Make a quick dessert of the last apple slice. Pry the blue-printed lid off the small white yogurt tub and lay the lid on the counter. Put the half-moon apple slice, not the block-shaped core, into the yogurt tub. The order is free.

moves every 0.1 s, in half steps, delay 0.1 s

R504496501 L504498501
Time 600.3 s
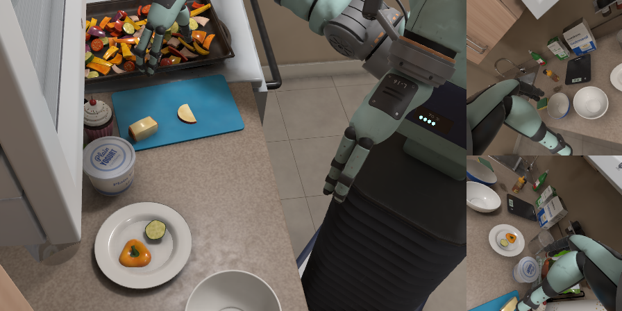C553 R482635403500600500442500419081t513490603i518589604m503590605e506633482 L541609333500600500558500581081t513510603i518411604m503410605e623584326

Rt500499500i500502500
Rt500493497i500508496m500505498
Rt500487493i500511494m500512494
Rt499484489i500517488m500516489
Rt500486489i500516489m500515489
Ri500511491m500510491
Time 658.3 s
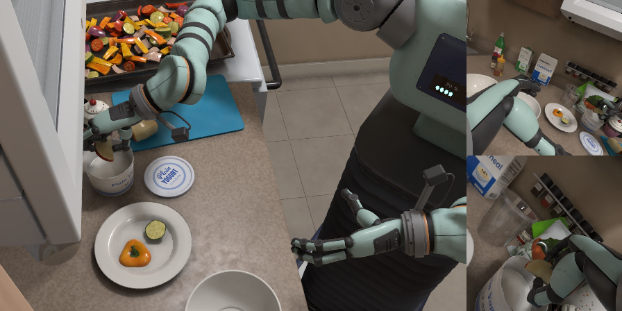C553 R450680386465593489411463473018t513516590i514556592m505537558e504656470 L541655341431536563568500574081t513521597i518401598m503400599e648681317

hold
R503496500499500501500
hold
R503498500
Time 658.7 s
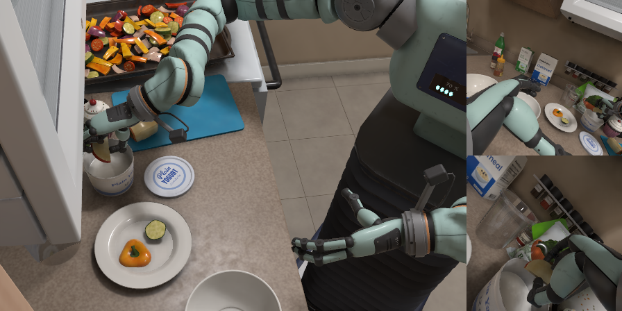C553 R450680386464593489412462473018t513516590i514556592m505537558e504656470 L541655341431536563568500574081t513521597i518401598m503400599e648681317

R504510501e500500500
R504522501
R501524501
R503524500
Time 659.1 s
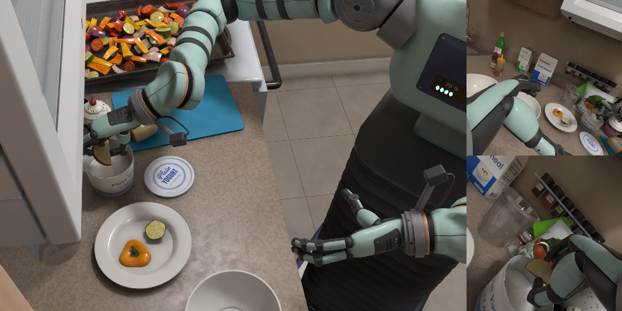C553 R450683386464593489412462473018t513516590i514556592m505537558e505658470 L541655341431536563568500574081t513521597i518401598m503400599e648681317

R504522501
R504518501
R503508500
hold
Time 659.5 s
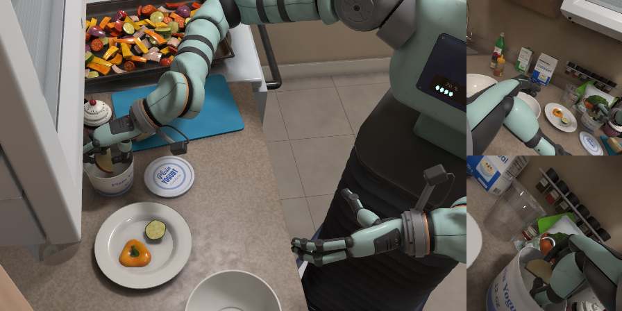C553 R450689386464593489412462473018t513516590i514556592m505537558e506660470 L541655341431536563568500574081t513521597i518401598m503400599e648681317

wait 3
Ri500499499
Ri500499500
Rt500499500i500501500
Rt500498500i500502500
Rt500497500i500503500
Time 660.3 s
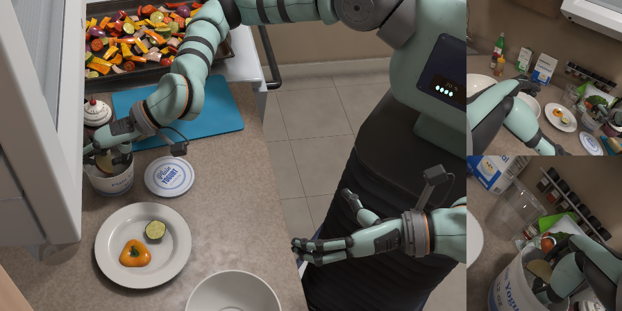C553 R450689386464593489412462473019t513516590i514557592m505537558e506660470 L541655341431536563568500574081t513521597i518401598m503400599e648681317

Rt499497500i500503500
Rt500498500i499506500m500500501
Rt501500500m500500503
Rt502502500m500500503
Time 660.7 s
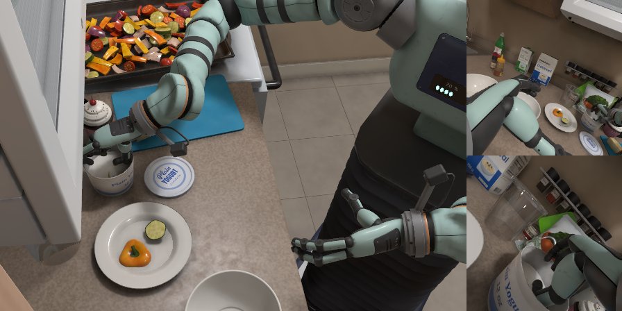C553 R450689386464593489412462473025t513513590i514562592m505537559e506660470 L541655341431536563568500574081t513521597i518401598m503400599e648681317

hold
Rt500501500m500500502
hold
hold
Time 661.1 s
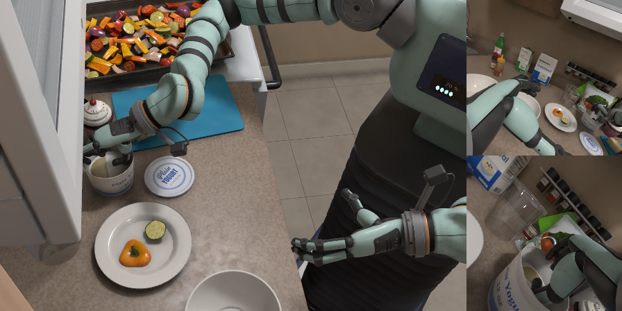C553 R450689386464593489412462473024t514514590i513564592m505537562e506660470 L541655341431536563568500574081t513521597i518401598m503400599e648681317

hold
R503480503
R503460503
R506448503
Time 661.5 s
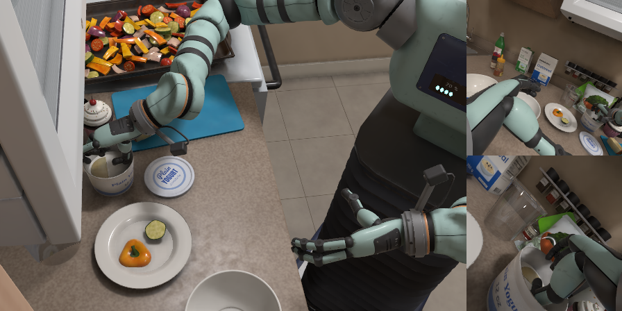C553 R450686386464593489412462473024t514514590i513564592m505537562e505658470 L541655341431536563568500574081t513521597i518401598m503400599e648681317

R512442505
R529444515e495468517
R551450527
R563454535
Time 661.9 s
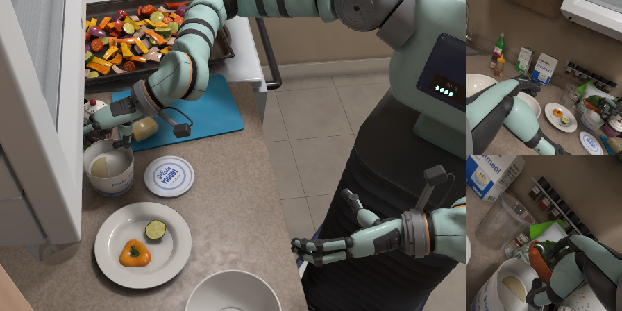C553 R454675389464592489412462473024t514514590i513564592m505537563e505652475 L541655341431536563568500574081t513521597i518401598m503400599e648681317

R567456539
R569458537
R563462535
R550470526
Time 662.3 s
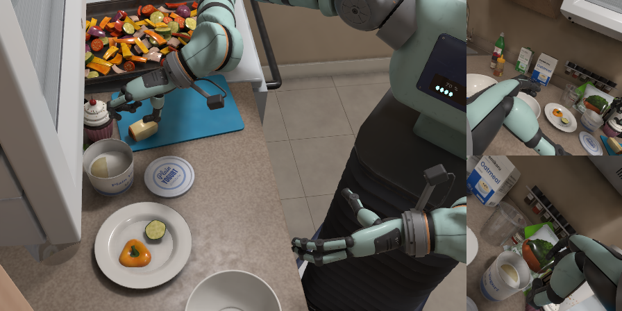C553 R468666397463592488412462473024t514514590i513564592m505537563e509647483 L541655341431536563568500574081t513521597i518401598m503400599e648681317

R535480518
R520488510
hold
hold
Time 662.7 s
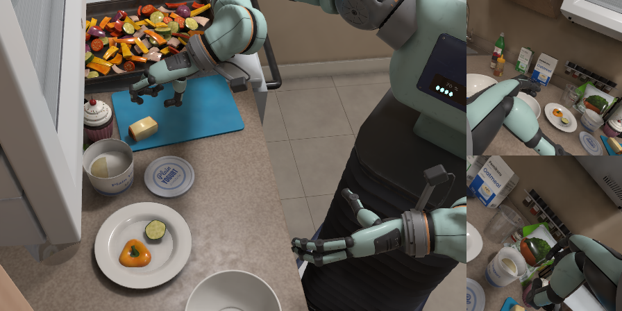C553 R474662400464592488412462473024t514514590i513564592m505537563e510646485 L541655341431536563568500574081t513521597i518401598m503400599e648681317

hold
hold
hold
hold
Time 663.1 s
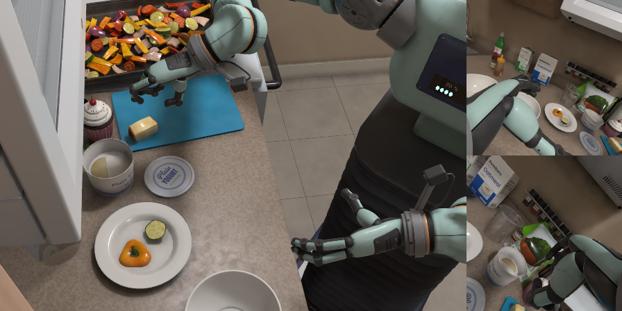C553 R474662400464593489412462473024t514514590i513564592m505537563e510646485 L541655341431536563568500574081t513521597i518401598m503400599e648681317

hold
hold
hold
hold
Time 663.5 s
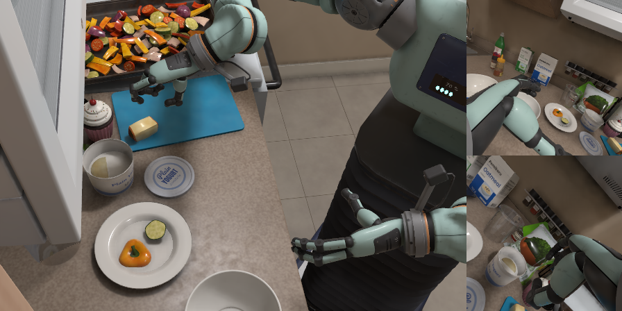C553 R474662400464593489412462473024t514514590i513564592m505537563e510646485 L541655341431536563568500574081t513521597i518401598m503400599e648681317

done
